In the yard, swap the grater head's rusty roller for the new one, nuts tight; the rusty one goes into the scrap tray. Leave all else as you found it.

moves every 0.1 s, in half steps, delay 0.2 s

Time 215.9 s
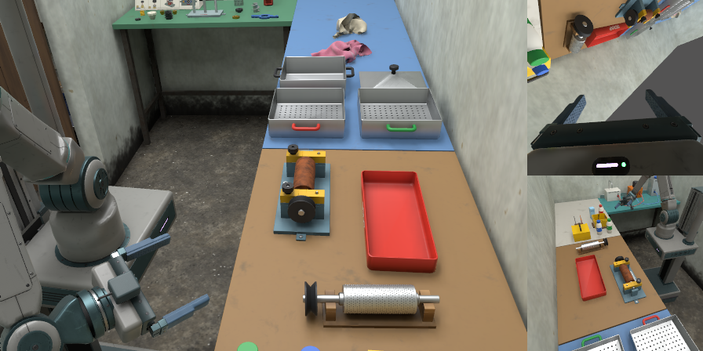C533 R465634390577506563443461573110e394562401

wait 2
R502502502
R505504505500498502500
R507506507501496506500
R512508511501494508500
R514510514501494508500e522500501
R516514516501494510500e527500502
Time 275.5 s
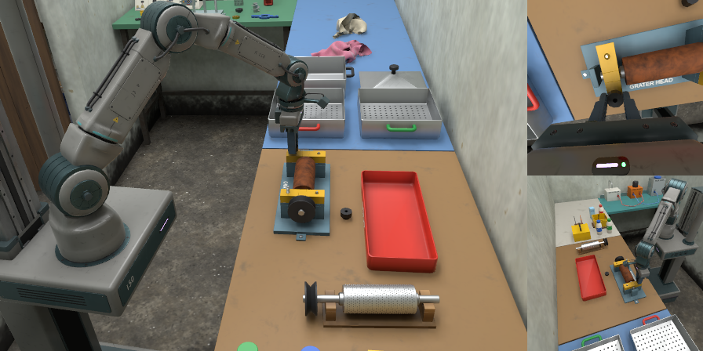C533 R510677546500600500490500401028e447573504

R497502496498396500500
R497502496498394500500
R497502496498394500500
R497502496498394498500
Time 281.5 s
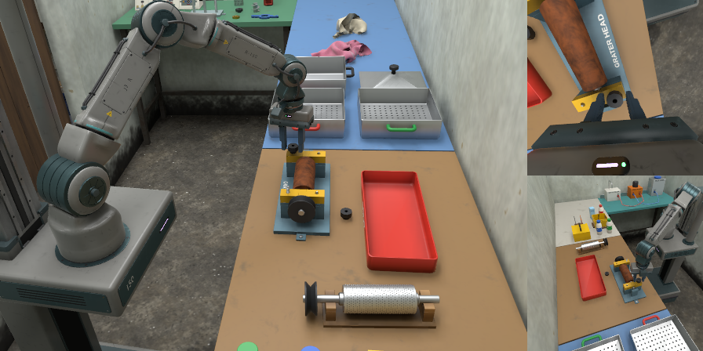C533 R510676545500600500410500544039e438576516

hold
R500500498
hold
R500500498500500500461
hold
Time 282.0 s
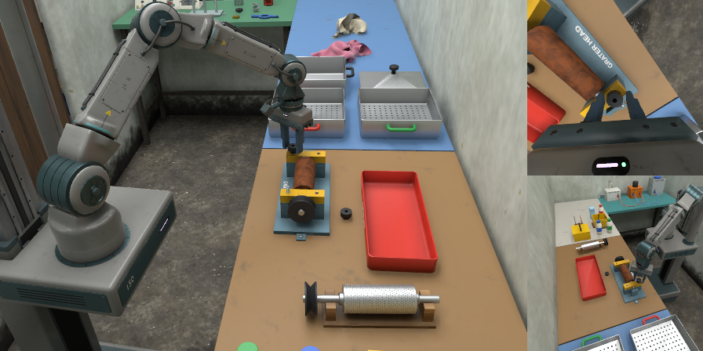C533 R510676546500600500426500567039e436578518

hold
hold
R500500500500476500500
R500500500500434500500
R500500500500404500500
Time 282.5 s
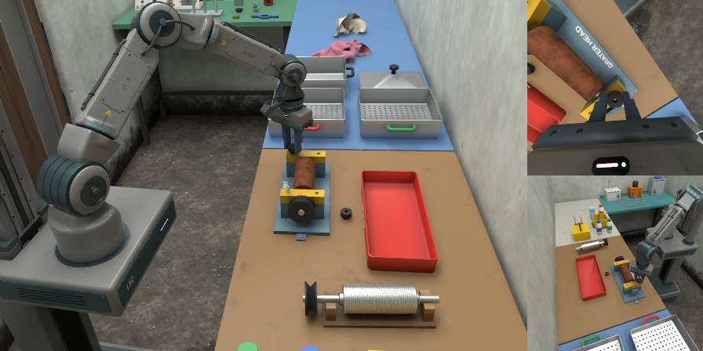C533 R510676546500600500426500567028e436578518

R500500500500396500500
R500500500498396500500
R500502500498396500500
R498502500498394500500
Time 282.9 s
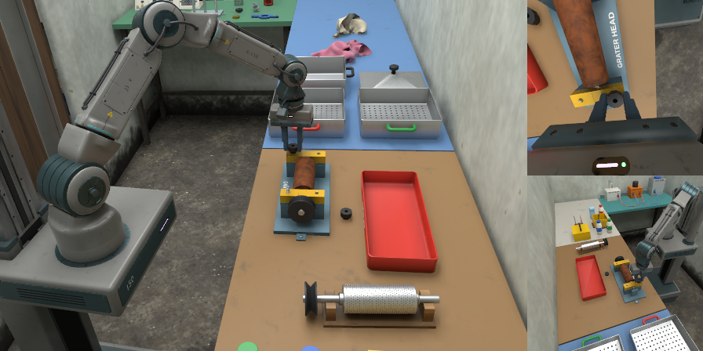C533 R510676546500600500401500511028e440576513

R498502500500394498500
R498502498500396498500
R498502498498396498500
R498502498498394498500
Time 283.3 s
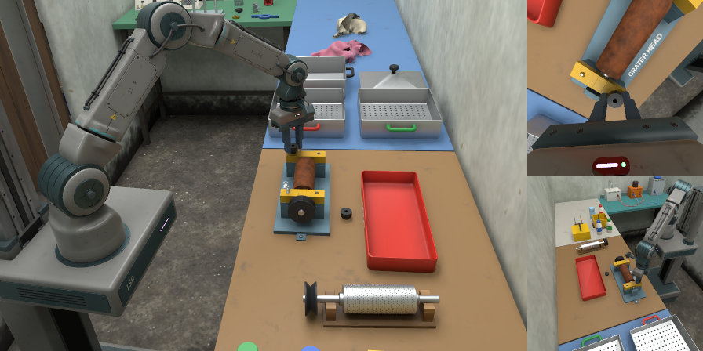C533 R510676546500600500422500437028e444574508

R498502498500394500500e513496480
R497502496500396500500
R497502496498396500500
R495502497498396500500
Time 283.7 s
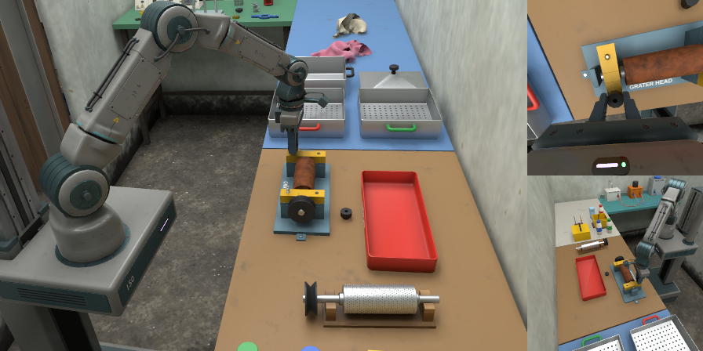C533 R510676546500600500490500400028e448573503

R497502496498396500500
R497502496498396500500
R497502494498394500500
R497502494496394499500
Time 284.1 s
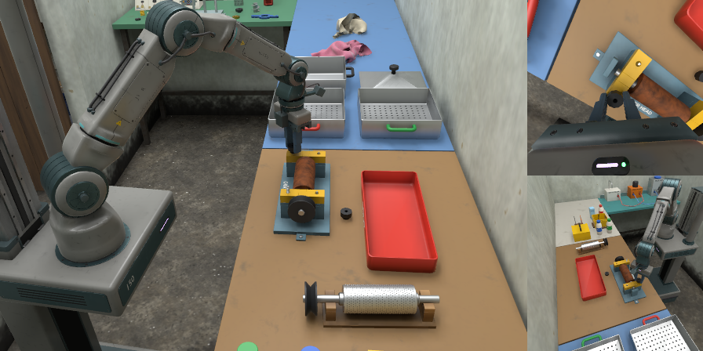C533 R510676546500600501564501423028e452573497

R497502494496396499500
R499502494498396498500
R499502494498396498500
R499502494498396498500
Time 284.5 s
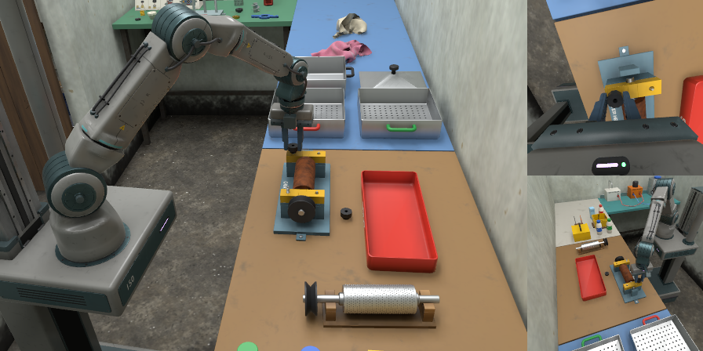C533 R510676546499600501600501491028e456574492

R499502494497396496500
R499502494497396496500
R501500494498396498500
R501500494500394498500
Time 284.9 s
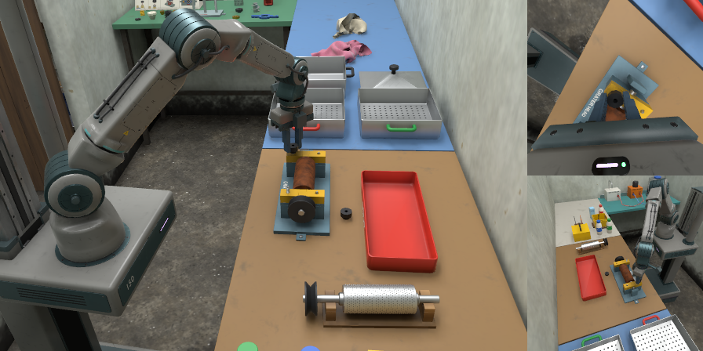C533 R510676546499600501576500565028e461576486

R501498494500394498500
R501496496500396498500
R501496496500396498500
R501494496500396498500
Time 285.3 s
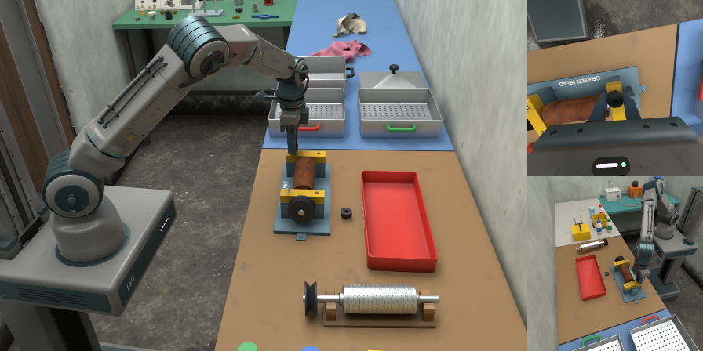C533 R510676546499600500507500600028e465578481

R501492496500396498500
R501492496500420498500
R501492496500460498500
hold
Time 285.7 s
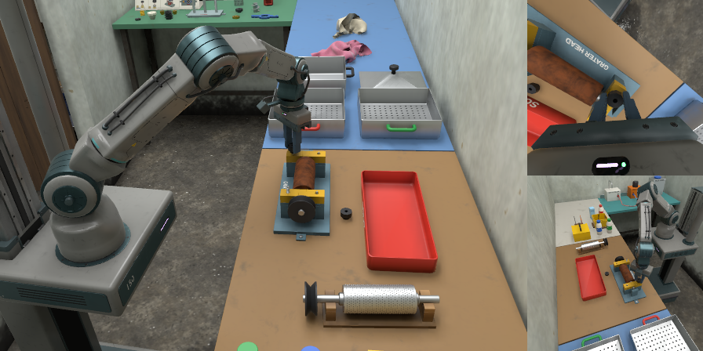C533 R510676546499600500434500576028e469582476

hold
hold
R505484493500514500500
R514470486500530500500
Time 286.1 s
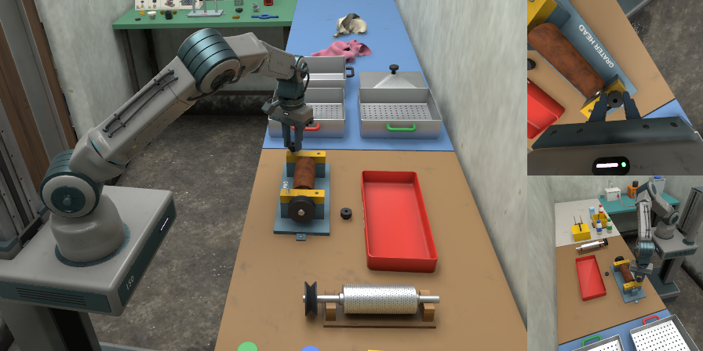C533 R510674546500600500422500563028e470582475

R532474471500560500500
R544492466500588500500
R548500465500598500500
R547500463500600500500
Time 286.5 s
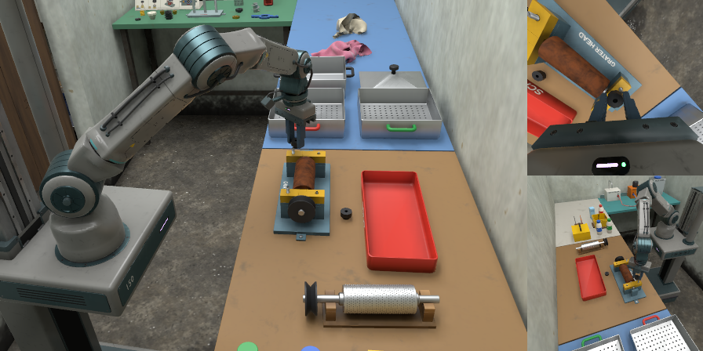C533 R513670543500600500439500579028e469580474

R549498461500600500500
R549500461500600500500
R549500463500598500500
R547500463500598500500
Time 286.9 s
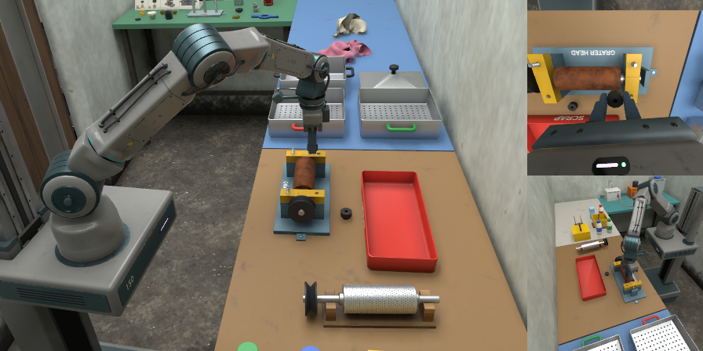C533 R524670535500600500510500599028e468580475

R545502463500600498500
R543506464500600498500
R540510468502600500500
R535516473502600500500
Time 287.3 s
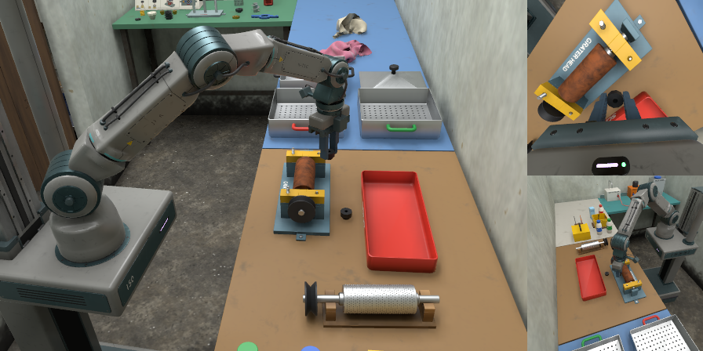C533 R534671527500600500575500566028e469582477

R527526478500600500500
R522534483500600500500
R516540488500600500500
R509548493502600500500
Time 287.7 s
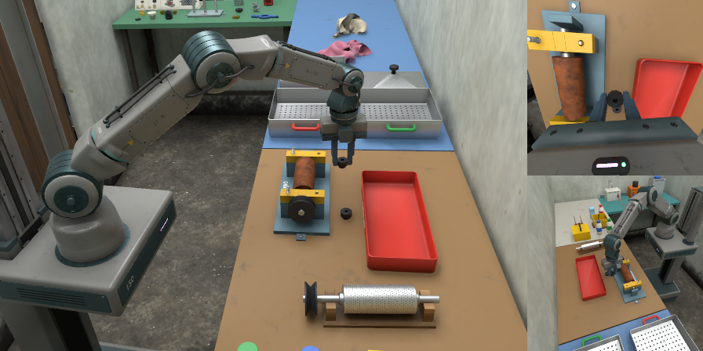C533 R542674521500600500600500496028e471585479

R504554497502598498500
R502558498500598500500
R500560500500596500500
R502558500502588500500
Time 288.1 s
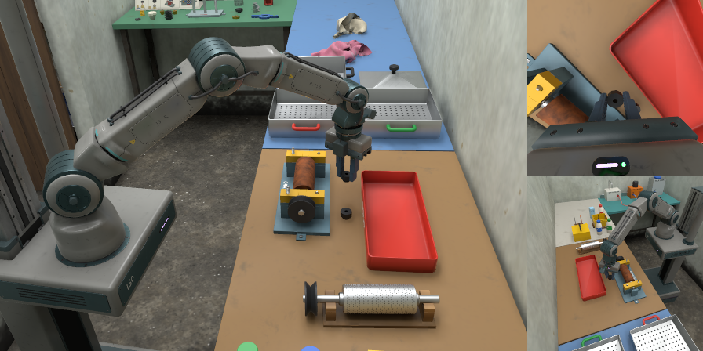C533 R545685519500600500570500428028e472589484

R500546500502556500500
R500532500500522500500
R500516500
hold
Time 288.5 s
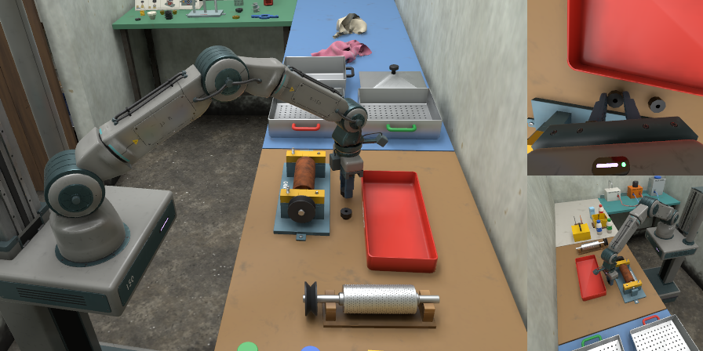C533 R545697519500600500517500401028e474595490

hold
R498506498500500500514
hold
R500502500
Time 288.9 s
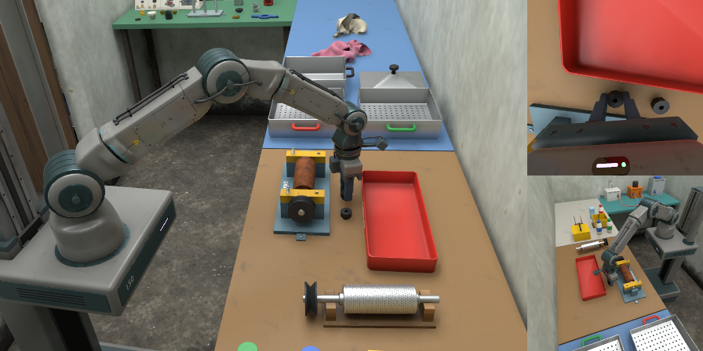C533 R545698519500600500515500401028e474596490

hold
R500486500
R500466500
R500440500499502496500
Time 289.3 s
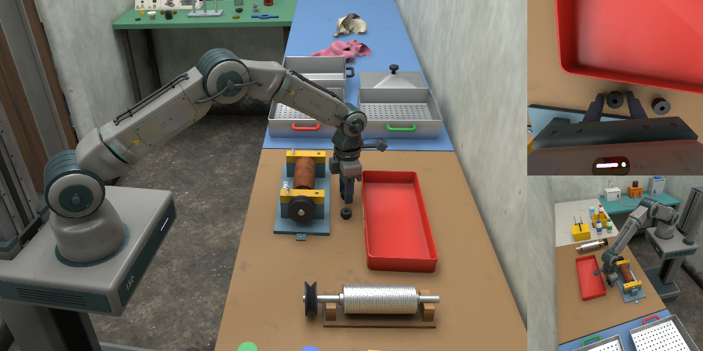C533 R545699519500600500515500401042e474596490

R502418500501506490500
R495408505500508486500
R482408515500510484500
R461426528499510482500
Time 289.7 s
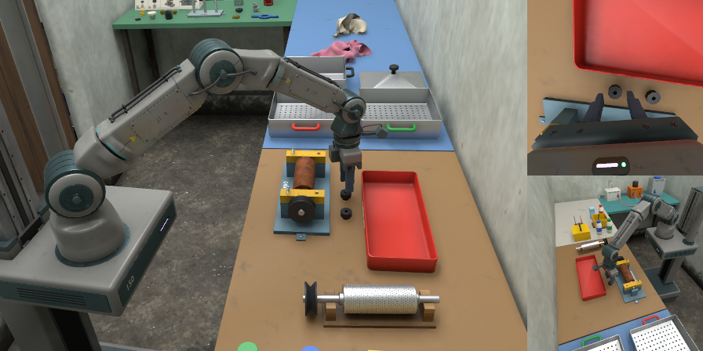C533 R545687519503600500513500401042e470589489

R441454543499510482500
R429478552499510482500
R423494557500510484500
R421500557500510486500
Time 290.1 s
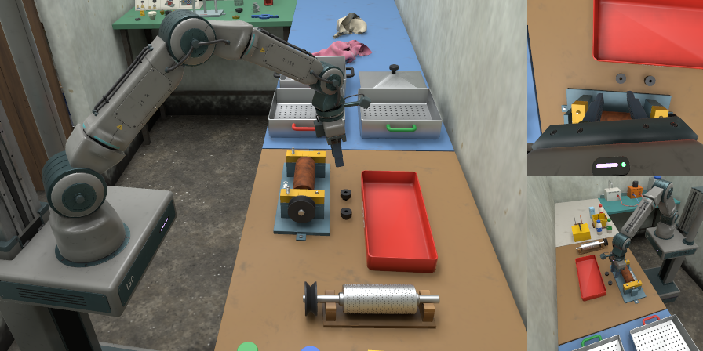C533 R537672525517599499505498400042e456574492

R421500555500508486500
R423504555500508486500
R423510555502510484500
R440528545502508484500
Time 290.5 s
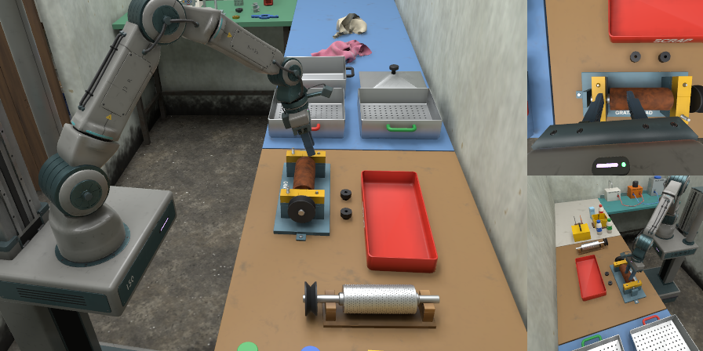C533 R520671537528596497498498400042e441567500

R469550525502508486500
R493556507501506492500
R500544500
R498526498
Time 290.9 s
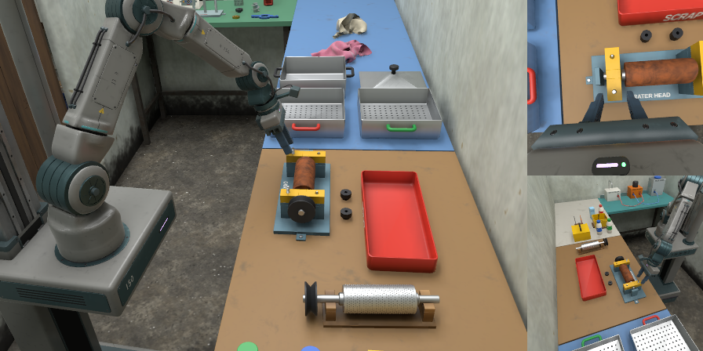C533 R508677546539592496491500400042e429567510

hold
R500502500
hold
hold
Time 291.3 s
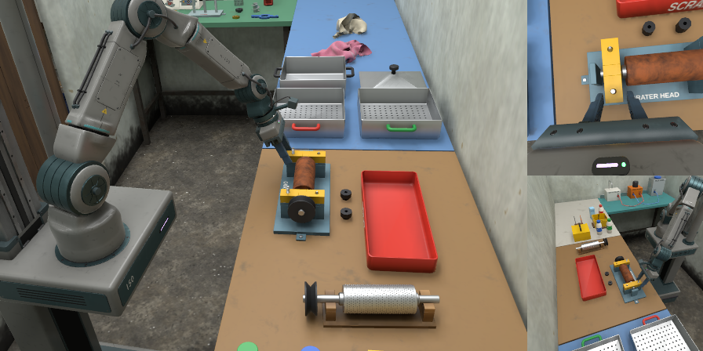C533 R507684546540591496490500401042e430570514

R500500500500500500460
R500500500500500500460
R500500500500500500471
hold
R500488500
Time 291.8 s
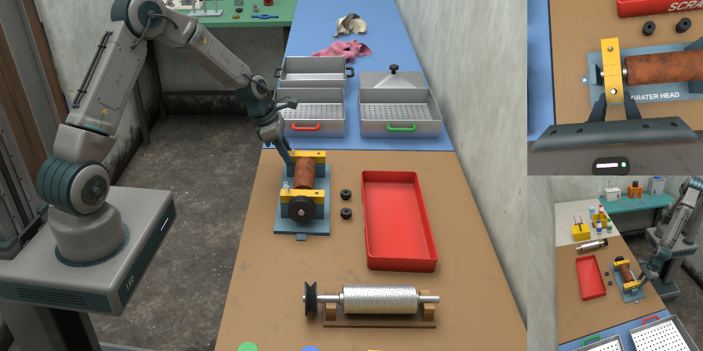C533 R508684546540591496490500401029e430570514

R500470500
R500450500
R498440500
R499448520
R500466555
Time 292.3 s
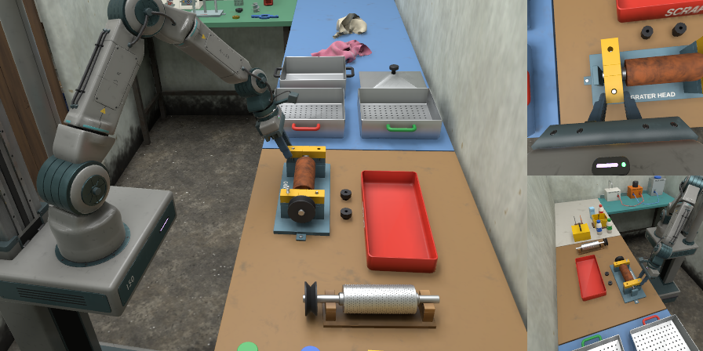C533 R508678546540592496490500401029e428567511

R500484585
R498496599
R498514599e500552559
R499536591
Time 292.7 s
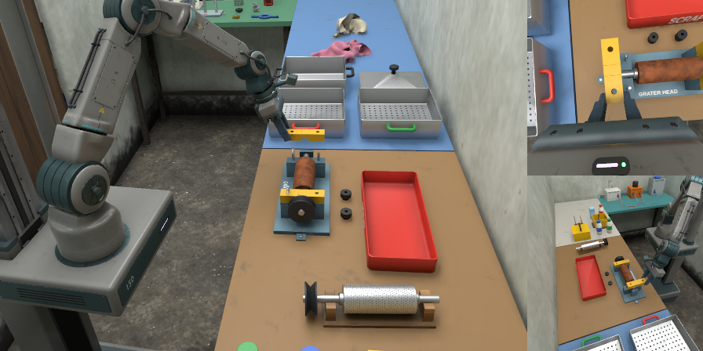C533 R507670556540592495490500401029e427568513

R500562569502500498500
R501584534
R500592512
R500584502
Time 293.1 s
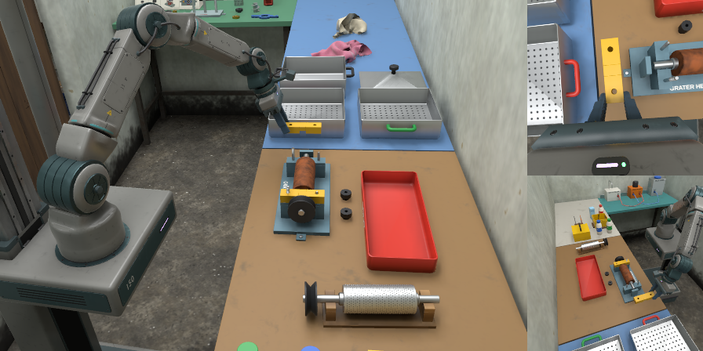C533 R507678576540592495490499401029e428581525

R500566500
R500544498
R500524498
hold
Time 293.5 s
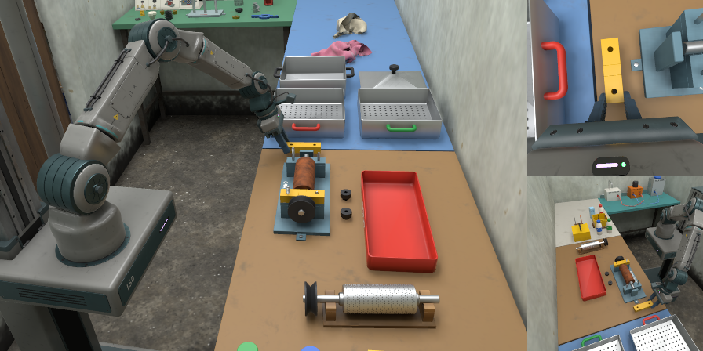C533 R507696577540591496489500401029e431591532

hold
R500502500500500500513
hold
hold
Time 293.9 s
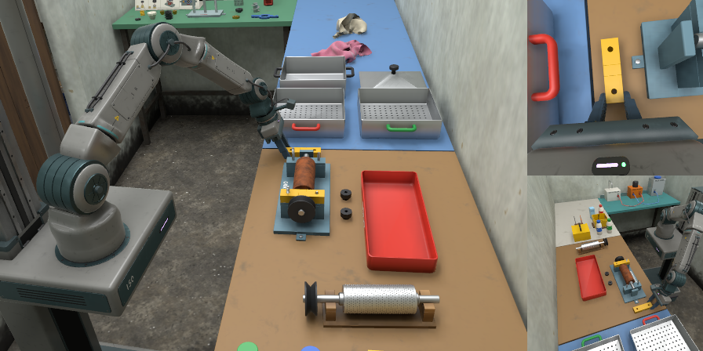C533 R507699577540591496489500401029e431592533

R500500498
R500496498
R500476498
R500450500
R500422498500500502500
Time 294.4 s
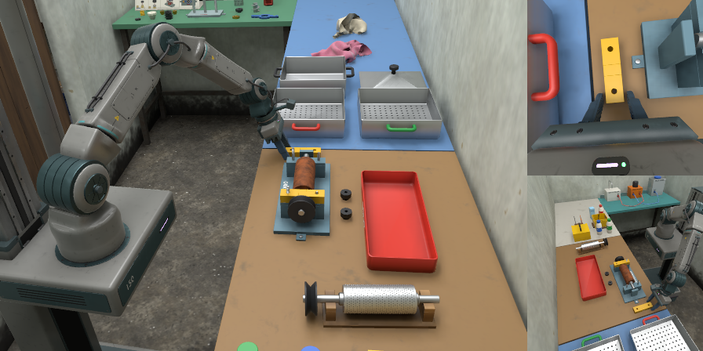C533 R507699577540591496489500401042e431592533

R499404496
R499400478500500502500
R498410456500500502500
R498440426500500502500
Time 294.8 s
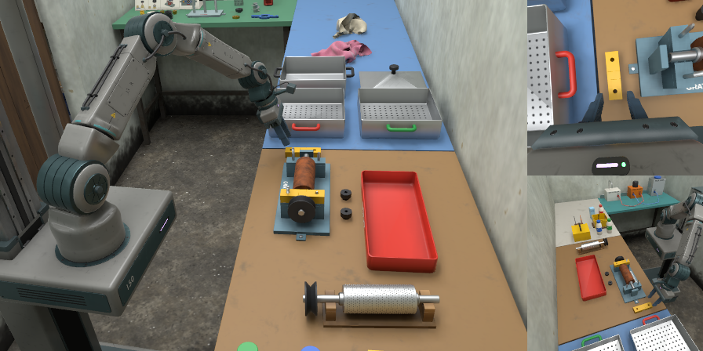C533 R507684577540592496490500401042e430584527

R497470404499500504500
R495490394
R495498392500502502500
R495502392500502502500
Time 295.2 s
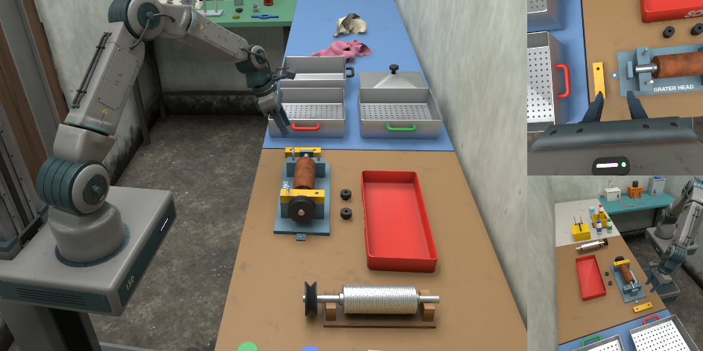C533 R506670562538592496490500401042e427570515

R497502391
R495502392500500502500
R495502392
R495502392498500502500
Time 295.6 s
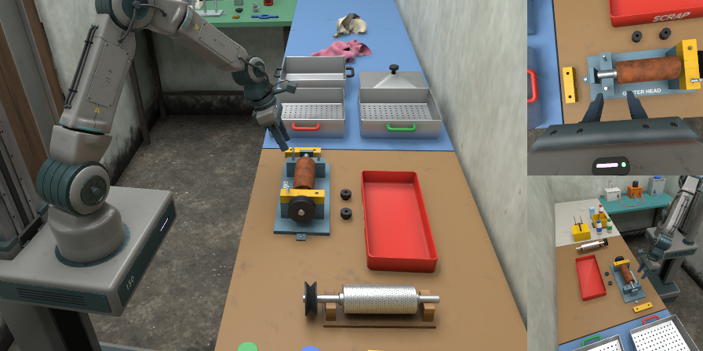C533 R505670539537593496489500401042e426561503

R495502392499500504500
R495502392
R496510398
R496536428500500502500
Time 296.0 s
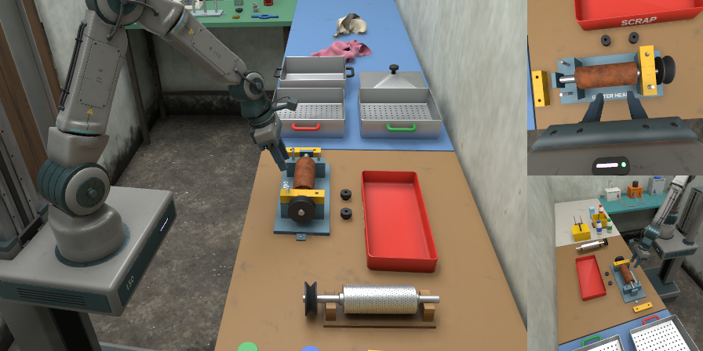C533 R504671515535594497490500401042e426555491

R499560462
R502558486498500502500
R499538496
R498518498
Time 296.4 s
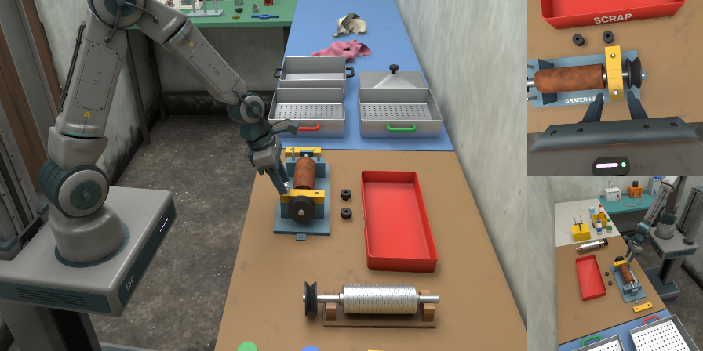C533 R503678499534594497490501401042e430555485

hold
hold
hold
R500500500500500500460
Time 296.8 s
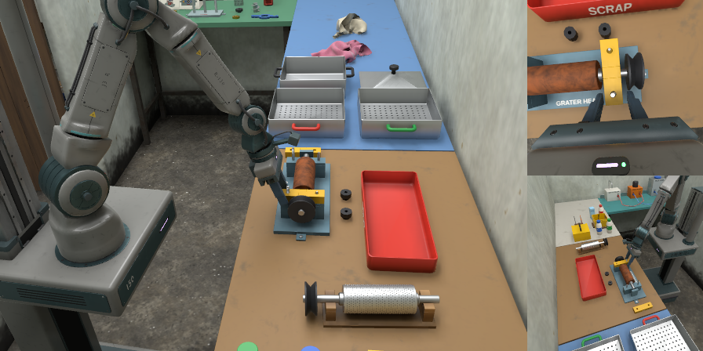C533 R503683499533594497490500401042e433557488

R500500500500500500460
R500500498500502500470
hold
R500490500500500500500
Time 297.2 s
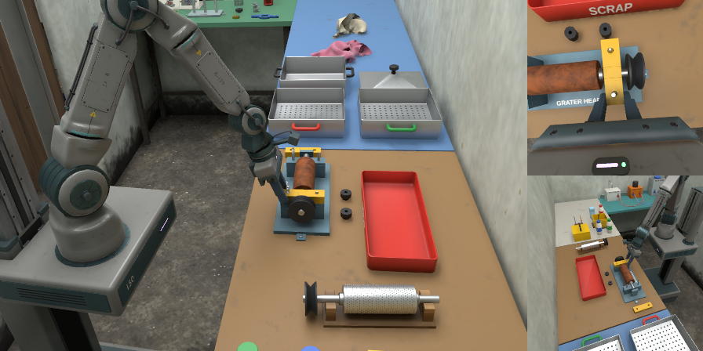C533 R503683499534594497490500401029e433557488

R500470502
R500452502
R500440500
R497446480
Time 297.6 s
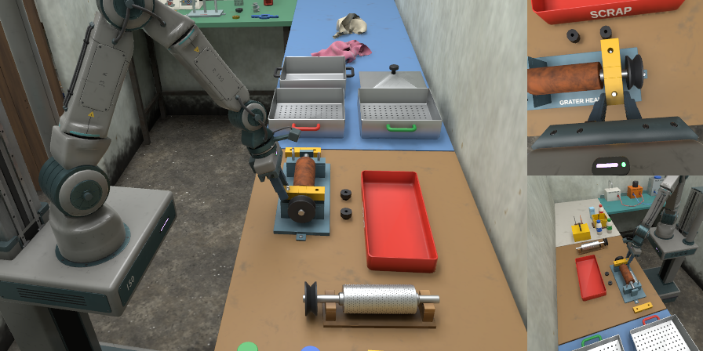C533 R503679499533594497489500401029e432556487

R489464447
R480484418
R479496404
R478514402
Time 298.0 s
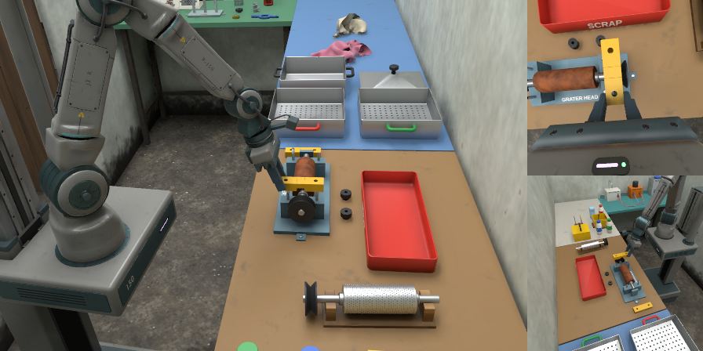C533 R502670492533594497490500401029e425551479

R479536408498500500500
R486562431
R495586464
R498594488
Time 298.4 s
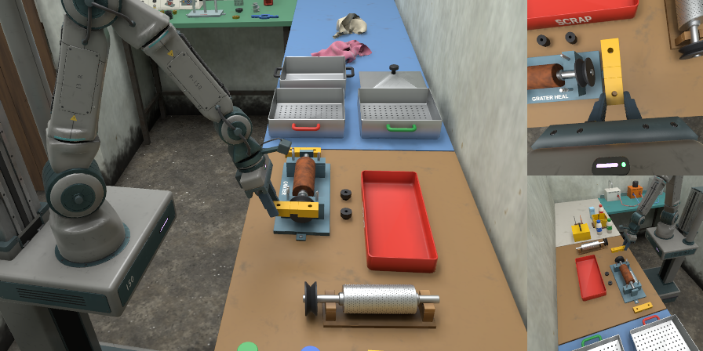C533 R497675472533594497490500401029e424549469

R499586496
R498566498
R498544500
R500524500
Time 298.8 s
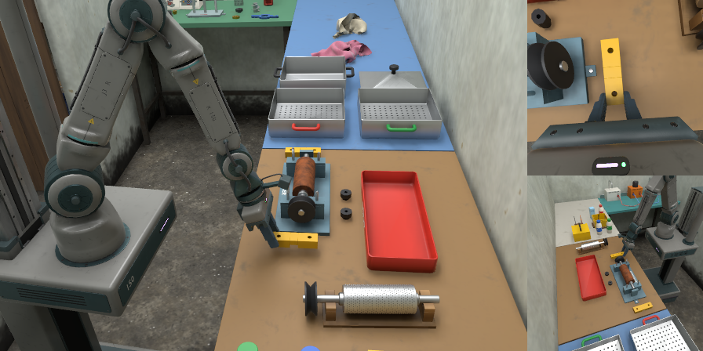C533 R497694469533594496490500401029e441557473

R500508500
hold
hold
R498504500500500500540
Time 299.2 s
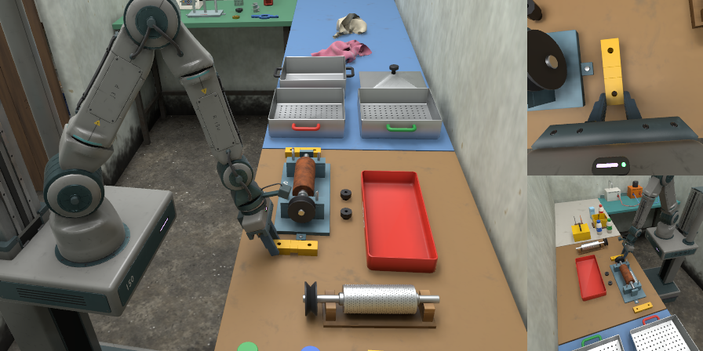C533 R497699469534594497490500401029e447561475

R498504500500500500540
R500502500500500500524
R500498500
R500484498498498500500
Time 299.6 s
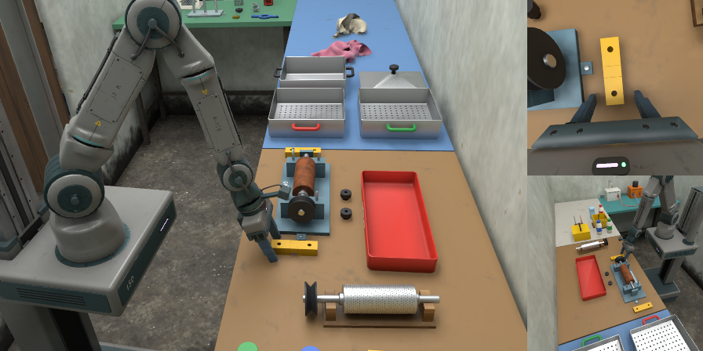C533 R496699469533594497490500401069e448561475

R500462500498496500500
R500434502496480501500
R500408502492456501500
R503398510488434500500
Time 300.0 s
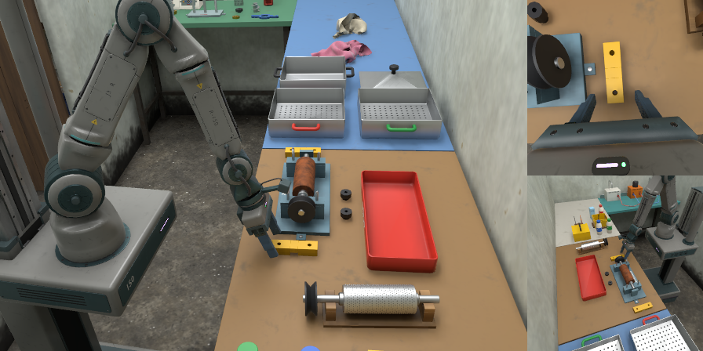C533 R496694469533594497493499400071e444559474

R508400527486422498500e422464432
R515418552483418496500
R526446581485416494500
R532472599485418492500
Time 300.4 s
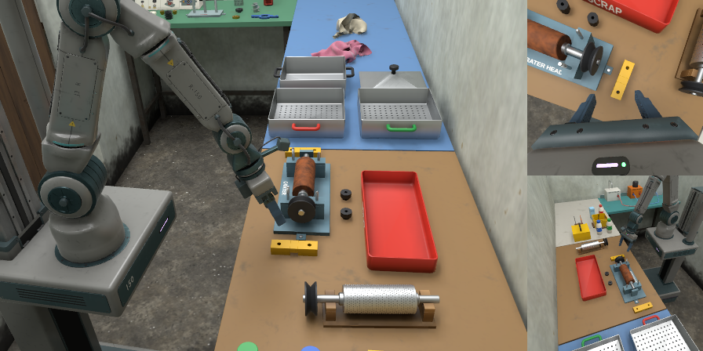C533 R498672473534594505542490410071e427549459

R535490606487424492500
R534500610488430490500
R536504610488434488500
R536520598490442487500
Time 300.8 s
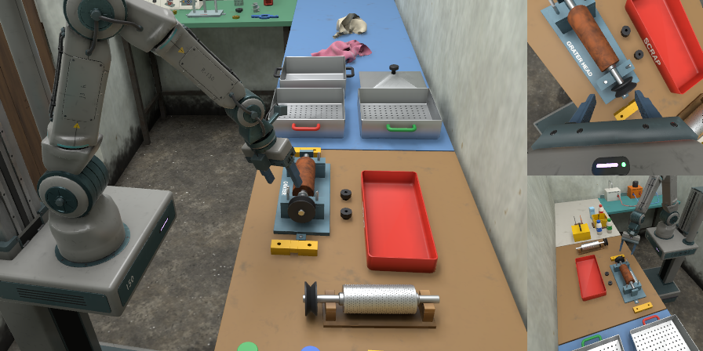C533 R504667494533593515584478451071e428549458

R535550580493456491500
R534572556495474495500
R529578534
R521566517500498498500
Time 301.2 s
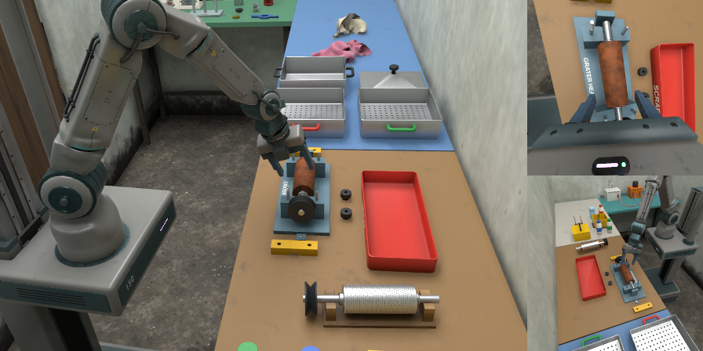C533 R512674514532592522595469488071e442556463

R513546506
R508526503
R504510501
hold
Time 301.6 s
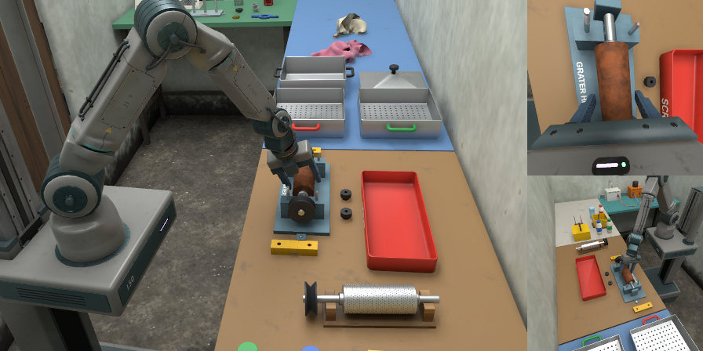C533 R516687518533592522595469491071e453564471

hold
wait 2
R500500498500500500460
R500500498500500500460
R498500500500500500460
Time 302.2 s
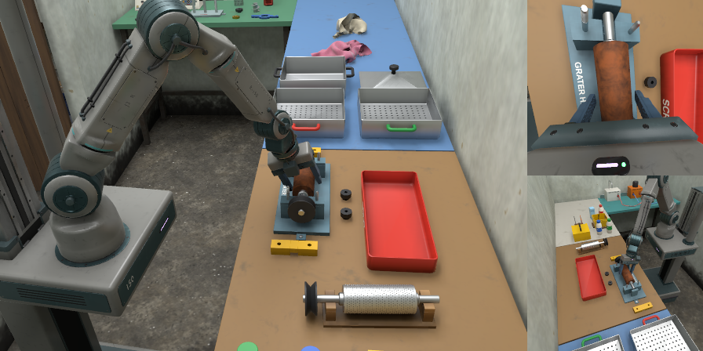C533 R517687518533592522594469491071e454565472

R498500500500500500490
R498490500500500500490
R498470500500500500490
R500446500
R502428498
